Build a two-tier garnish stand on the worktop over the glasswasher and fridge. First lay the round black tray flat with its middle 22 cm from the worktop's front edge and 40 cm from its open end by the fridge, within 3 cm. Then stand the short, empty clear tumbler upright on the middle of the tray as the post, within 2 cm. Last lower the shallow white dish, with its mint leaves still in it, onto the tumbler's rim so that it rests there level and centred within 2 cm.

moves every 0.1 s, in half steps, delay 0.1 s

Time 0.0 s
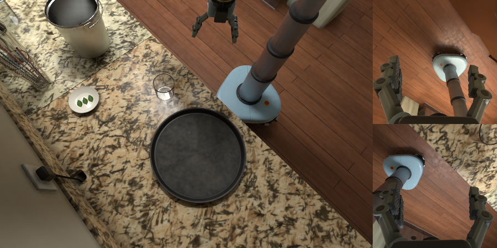C570 R526635370500600499400500506104e487556437 L684634281500600500400500506104e689595358

hold
R500500498498502500500
R495500485496514499500
R485498467489534498500 L500498500
R476498444481556496500 L500498502
R466498428476574495500
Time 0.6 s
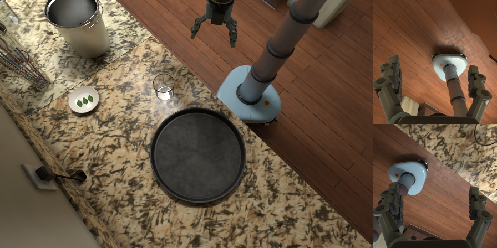C570 R523635364500600492404503527104e488561438 L684634280500600500400500506104e689595358

R463500414473588489500
R464500410472598484500
R468502409473600479500
R475502413476596475500
R485504421480586474500
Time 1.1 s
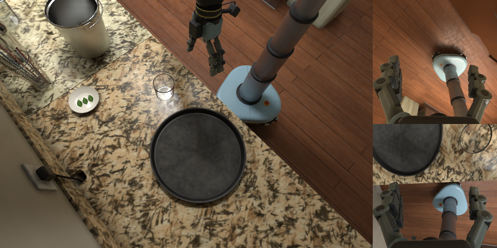C570 R515635342501596471455527585104e496586436 L684634281500600500400500506104e689596358

R492504436485570477500
R498502453488552482500
R500500473492532490500
R502500489
hold
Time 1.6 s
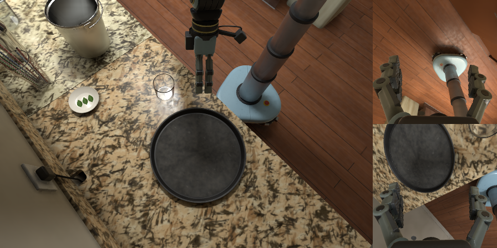C570 R515636331501593463496537593104e503596431 L685634281500600500400500506104e689596358

hold
R500500500500500500500 L500500500
R500506500e500506500 L500506500e500506500
R500518502e500518500 L500518500e500518500
R500532502e498532500 L500532502e500534500
R500542500e500542500 L500542502e500544500
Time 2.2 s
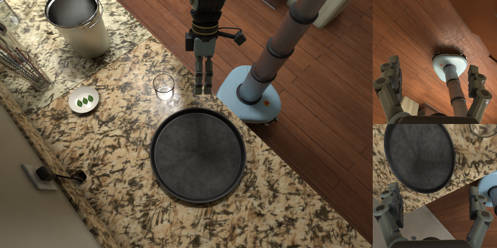C570 R515638331501593463496537593104e503600431 L685637280500600500400500506104e689599358

R500552500e502550502 L500552500e500548502
R502556500e504552501 L500556500e500548502
R502550502e502548502 L500550500e500548502
R500544500e498544500 L500544502e500546500
R498542500e498542500 L500542502e500546500
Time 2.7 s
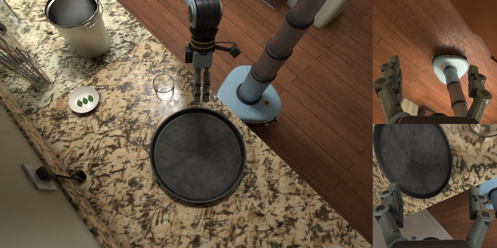C570 R515651331501593463496537593104e504612431 L684650280500600500400500506104e689611359

R500544500e500542500 L500544502e500546500
R500542502e500542500 L500544500e500544500
R500540502e498540500 L500540500e500542498
R500538500e498540498 L500538500e500542498
R500542500e498542498 L500540500e500544500
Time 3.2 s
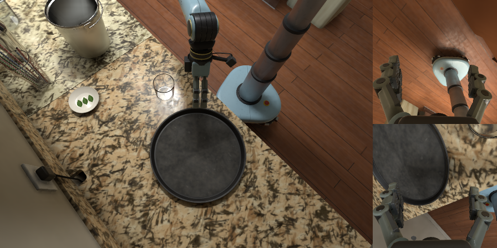C570 R515662331501593463496537593104e503623431 L684661281500600500400500506104e689622359

R500542500e498542500 L500544500e500546500
R500542502e498542500 L500544502e500546500
R502542502e498540500 L500542502e500546500
R502538502e496538499 L500536502e500544498
R500526500e491530498 L500526500e499538496
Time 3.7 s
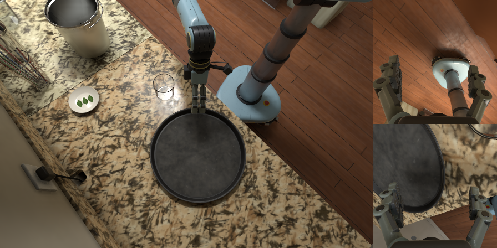C570 R515673331501593463496537593104e503634431 L684672281500600500400500506104e689634359

R500512500
R500502500 L500502500
hold
hold
hold
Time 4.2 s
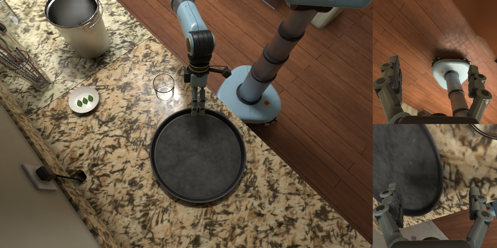C570 R515675331501593463496537593104e502635431 L684674280500600499400500506104e689636358

hold
R500504502500500500493
R500508500500500500479
R498512500
R498516498500500500467
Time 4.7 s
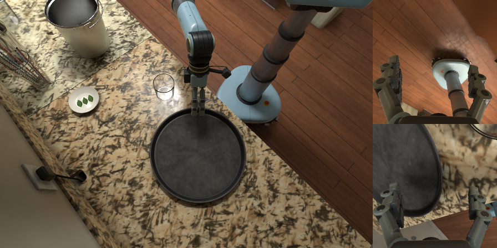C570 R515677331501593463496537593093e503636431 L684674281500600500400500506104e689636358

R496520501
R496522499500500500476
R496524499
R497524497500500500475
R499526494
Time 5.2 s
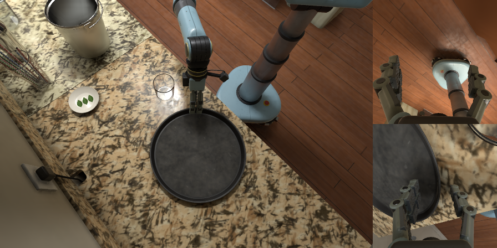C570 R514682331501593463496537593046e506640431 L684674281500600500400500506104e689636358

R498524492498500500486
R499522494
R499518496500500500500
R502510498
hold
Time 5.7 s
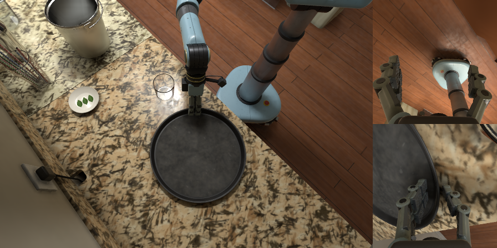C570 R513688329502593463496537593028e509644430 L684674281500600500400500506104e689636358

hold
R500498502500500500472
hold
R500500500
R500500500
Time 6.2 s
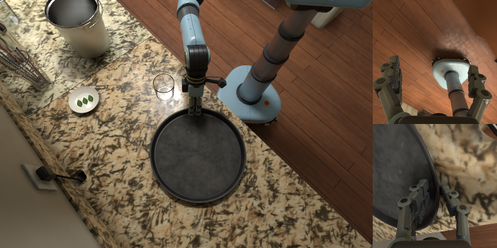C570 R513688329502593463496537593011e509644430 L684674280500600500400500506104e689636358

hold
hold
hold
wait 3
R500496502
hold
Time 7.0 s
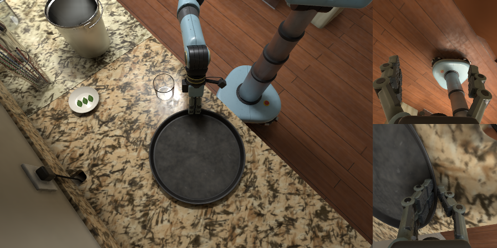C570 R513688329501593463496537593006e509644430 L684674280500600500400500506104e689636358

hold
hold
R510496490
R524496476
R542498456
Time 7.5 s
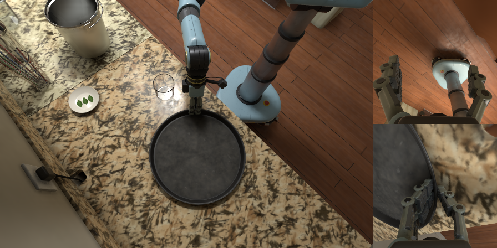C570 R515688327501593463497537593006e512647427 L684674281500600500400500506104e689636358

R553498443
R560498436498500498500
R561498433
R564498435
R566496435
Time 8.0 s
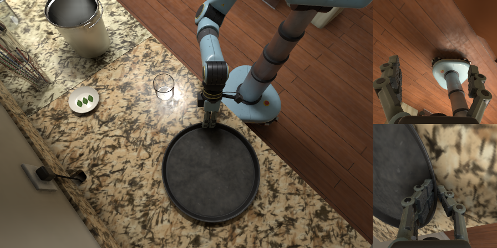C570 R530688312501593463497537593006e533658410 L684674281500600500400500506104e689636358

R566496435
R563496433
R562498435
R559498440
R547498451
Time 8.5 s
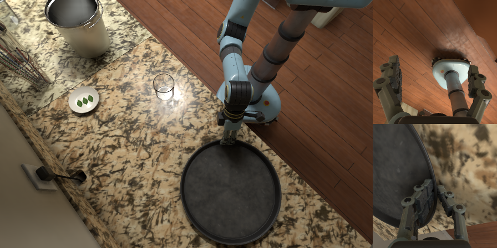C570 R546688295501593463497537593006e552659393 L684674280500600500400500506104e689636358

R534496466
R517498482
R507498494
hold
hold
hold
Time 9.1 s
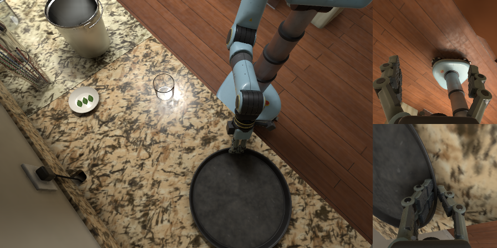C570 R551688291501593462497538593006e557657389 L684674280500600500400500506104e689636358

R500498502500500500522
hold
hold
hold
hold
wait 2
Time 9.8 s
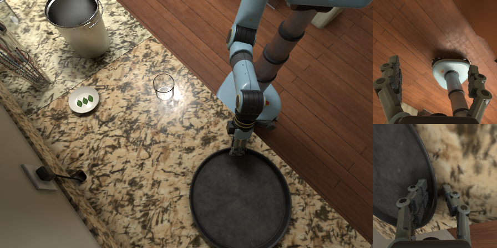C570 R551688291501593462497538593028e557657389 L684674280500600500400500506104e689636358

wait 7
R500482508
R498464517500500500510
R485442534501498506500
R466434552505496511527
R441438566507496521500
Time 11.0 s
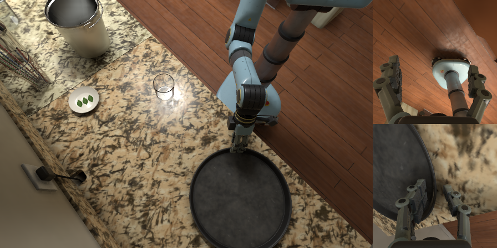C570 R549680295499593463495537593042e553658391 L684674280500600500400500506104e689636358

R424452574510496527523
R415462580511494530500
R411464581511494532523
R410468583512494534500
R410470583514494534515
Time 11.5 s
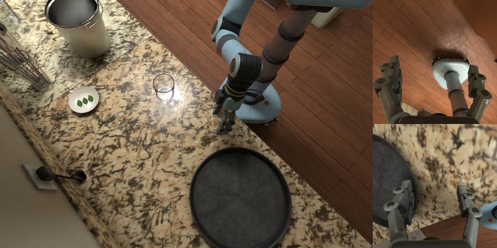C570 R529668314478592468483529594084e538658402 L684674280500600500400500506104e689636358

R410474583514494534500
R408480584512494534509
R408486584512494534500
R408488584512494534504
R413490580511494532500
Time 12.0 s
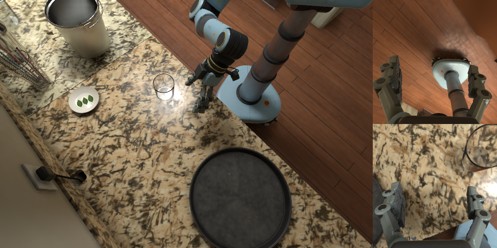C570 R506663334454585474471513595101e515649422 L684674281500600500400500506104e689636358

R420494575511494530500
R439496558509496523500
R458496540507498515500
R478496519504500507500
hold
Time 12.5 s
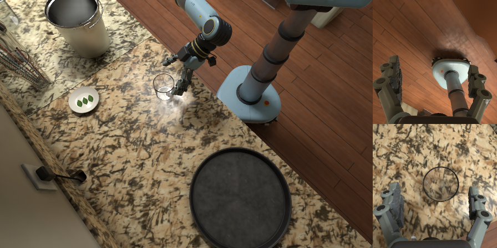C570 R489662349438575477467500594103e498629437 L684674281500600500400500506104e689636358

hold
hold
R497514503
R490530502500500502500
R484546499
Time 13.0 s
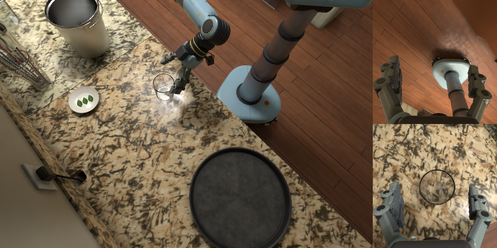C570 R488664349437575478467500594102e499631437 L684674280500600500400500506104e689636358

R481554496
R483550496
R487540497
R494520499
R498508500
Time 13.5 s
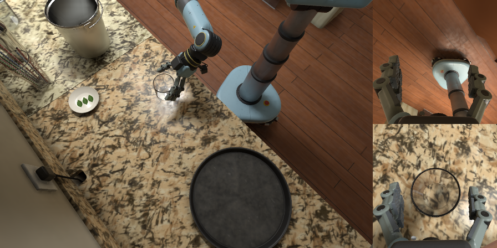C570 R484676348437574478467500594103e504638439 L684674281500600500400500506104e689636358

hold
R500500500500500500461
hold
hold
hold
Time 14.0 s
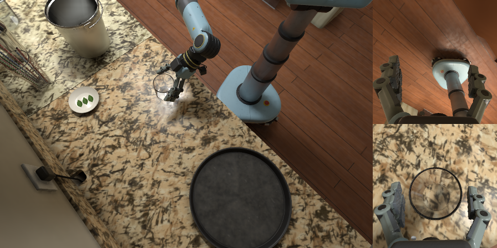C570 R484676348437574478467500594089e504638439 L684674280500600500400500506104e689636358

hold
hold
hold
R502498502
hold
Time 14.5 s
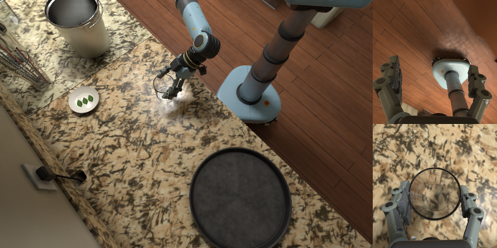C570 R484676348437574478467500594078e504638439 L684674280500600500400500506104e689636358

hold
hold
hold
hold
R500496500
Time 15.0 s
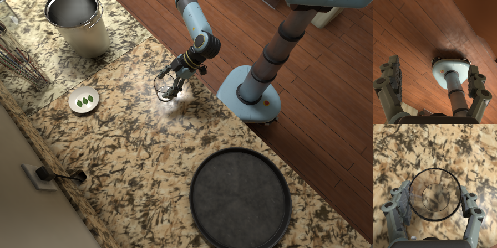C570 R484676348437574478467500594077e504638439 L684674280500600500400500506104e689636358

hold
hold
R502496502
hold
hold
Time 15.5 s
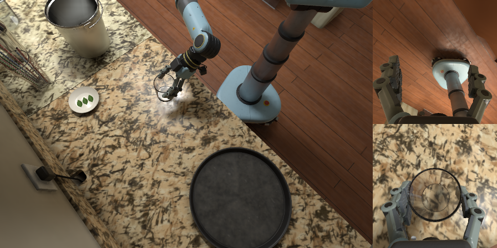C570 R484676348437574478467500594077e504638439 L684674280500600500400500506104e689636358

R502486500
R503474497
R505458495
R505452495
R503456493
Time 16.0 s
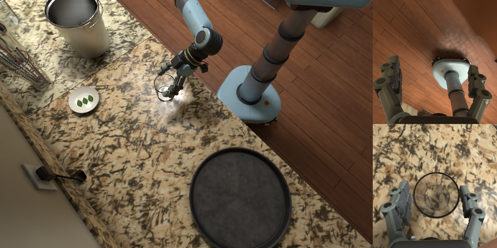C570 R485669347437574478467500594083e501634437 L684674281500600500400500506104e689636358

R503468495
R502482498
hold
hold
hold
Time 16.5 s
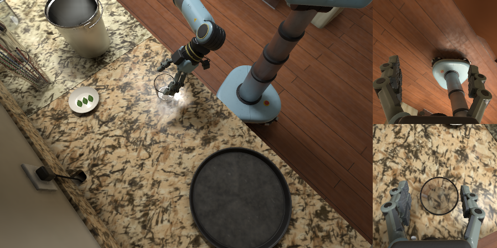C570 R485664346437574478467500594083e500632435 L684674281500600500400500506104e689636358

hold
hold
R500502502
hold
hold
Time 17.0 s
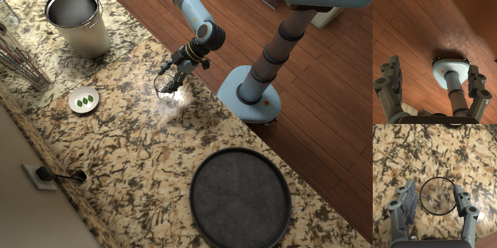C570 R485665346437574478467500594064e500632436 L684674280500600500400500506104e689636358

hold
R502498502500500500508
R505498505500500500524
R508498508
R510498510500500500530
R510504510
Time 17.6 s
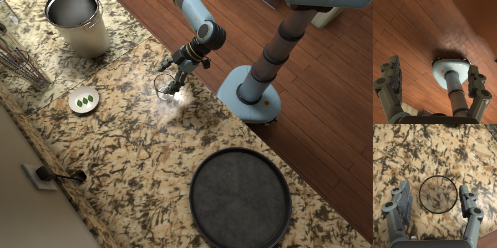C570 R486665347437574478467500594093e500632436 L684674280500600500400500506104e689636358

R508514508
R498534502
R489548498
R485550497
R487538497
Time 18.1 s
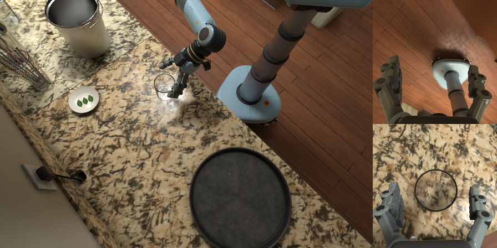C570 R486672348437574478467499594104e504637438 L684674280500600500400500506104e689636358

R493522497
hold
hold
R500498502500500500460
hold
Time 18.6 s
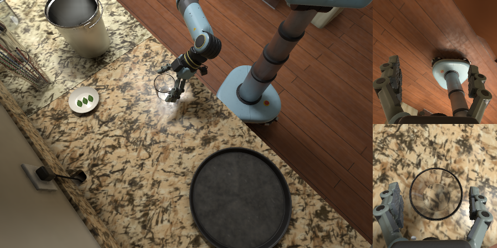C570 R485676348437574478467499594104e505639439 L684674280500600500400500506104e689636358

hold
hold
hold
hold
hold
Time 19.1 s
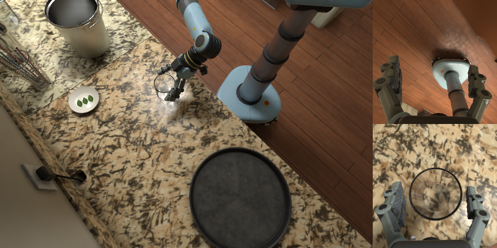C570 R485676348437574478467499594085e505639439 L684674280500600500400500506104e689636358

hold
hold
hold
hold
hold
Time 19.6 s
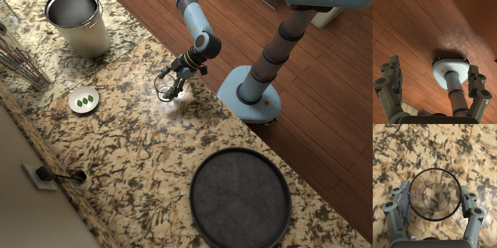C570 R484676348437574478467500594078e505639439 L684674280500600500400500506104e689636358

R500498500
R500496500
R502486500
R503474497
R505458495
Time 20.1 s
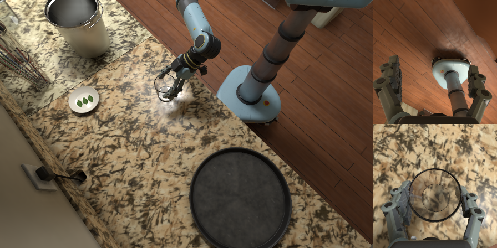C570 R485675348437574478467499594077e504638438 L684674280500600500400500506104e689636358

R507448492
R507452492
R503466497
R502482500
hold
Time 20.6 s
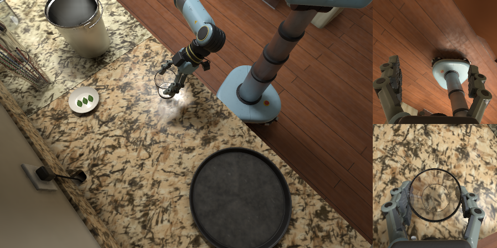C570 R486665346437574478467500594077e501634435 L684674280500600500400500506104e689636358

R500496500
hold
hold
R509498486498496500500
R522498469498490500500
R537498443500482500500
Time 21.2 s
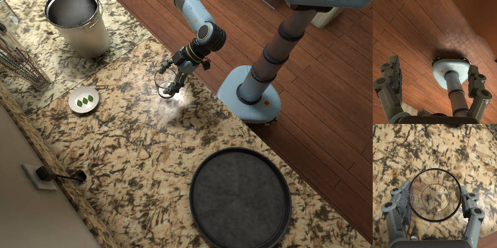C570 R486665344437574477465500594077e504638433 L684674281500600500400500506104e689636358

R549496424500474500500
R558496408498468500500
R563496402498466500500
R564498400498466500500
R564496400498464500500
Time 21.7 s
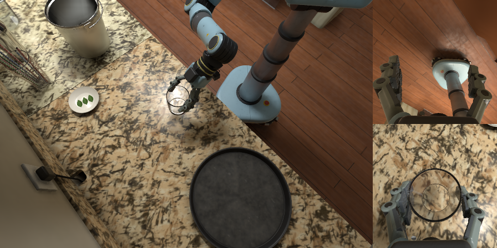C570 R500665323445575463443500583077e525655416 L684674280500600500400500506104e689636358

R564496400498464500500
R565496402498464500500
R567498402498464500500
R567496402498464500500
R566496400500464498500
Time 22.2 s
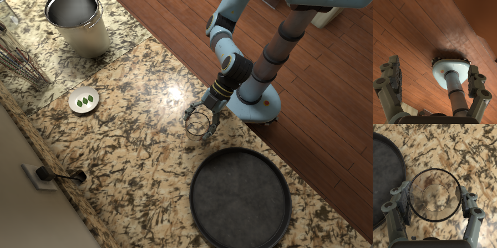C570 R517665298459574448421499561077e543658398 L684674280500600500400500506104e689636358

R565496402500464498500
R565496402498464500500
R565496402498464500500
R565496402498464498500
R565496404498466498500
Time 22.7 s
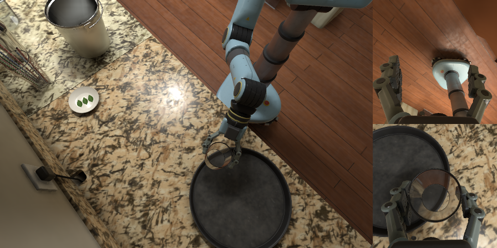C570 R534665273477575438406499534077e555651381 L684674280500600500400500506104e689636358

R562502409498470498500
R559508414498474498500
R547522426500480500500
R538534441500488500500
R528536459
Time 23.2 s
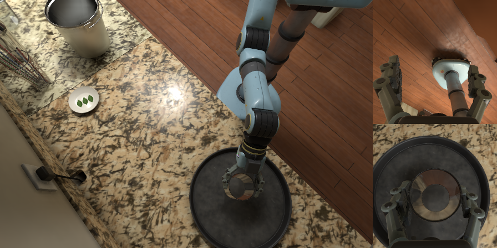C570 R548668251491575434401499512077e562637367 L684674280500600500400500506104e689636358

R521530473
R510516488498500498500
hold
hold
hold
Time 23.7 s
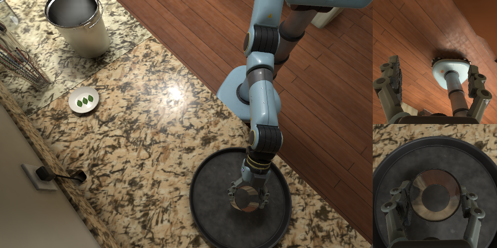C570 R552674246493574433401500511077e564634364 L684674280500600500400500506104e689636358

hold
R500500500
R500504500
R500508502
R500510502
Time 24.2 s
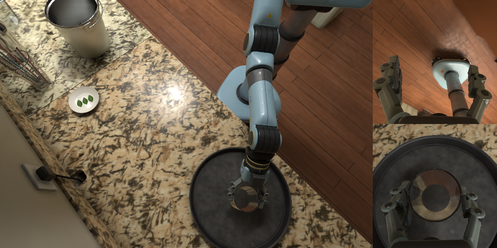C570 R552675246493574433401500511077e564634364 L684674280500600500400500506104e689636358

R500510502
R500498502
hold
hold
hold
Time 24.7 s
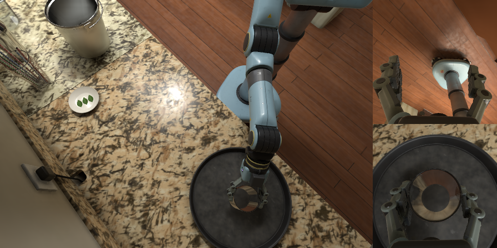C570 R552675246493574433401500511077e564634364 L684674280500600500400500506104e689636358

hold
hold
R500498500500500500522
hold
hold
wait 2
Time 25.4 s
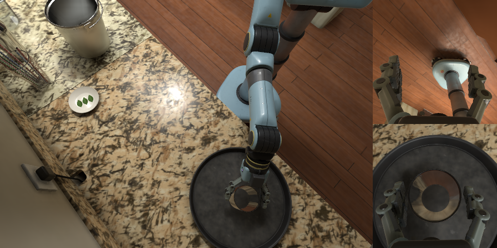C570 R552675246493574433401500511103e564634364 L684674280500600500400500506104e689636358

hold
hold
hold
R500482510
R501464522
R498440539500500502500
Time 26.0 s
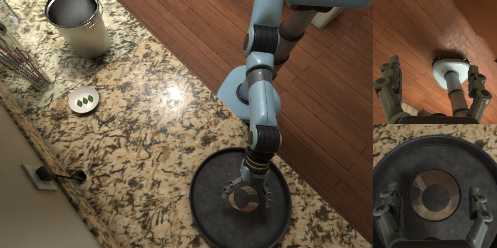C570 R552673247493574433401500511104e563636366 L684674280500600500400500506104e689636358

R487430554503500503494
R457444567508498508500
R426476573511498514490
R406498576514498517500
R402506575514498519494
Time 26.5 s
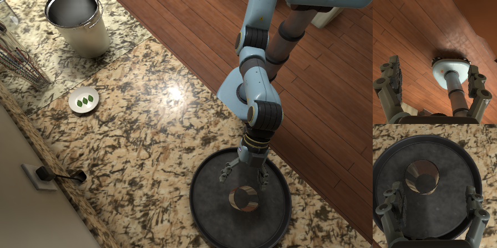C570 R542662262488577437401492510093e555645375 L684674280500600500400500506104e689636358

R402506575514498519500
R402508575514498519494
R400508575516498519500
R400508575516498519494
R400506577514496519500
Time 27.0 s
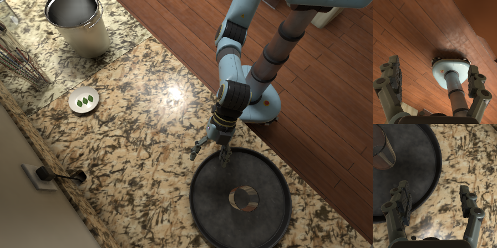C570 R517664280476581446403475506080e539648386 L684674280500600500400500506104e689636358

R400506577514496519494
R402508575514498519500
R404508574514498517493
R404510574514498517500
R402508575514498519493
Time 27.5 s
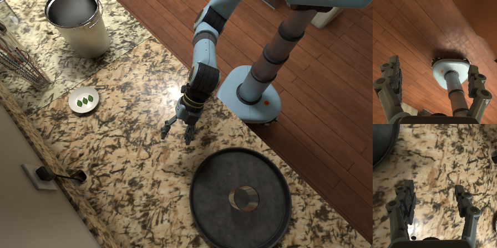C570 R491666298464581454409459499063e521646401 L684674280500600500400500506104e689636358

R404510574514498519500
R403510572514498519492
R404510574514498519500
R404510574514498517492
R406510574514498517500
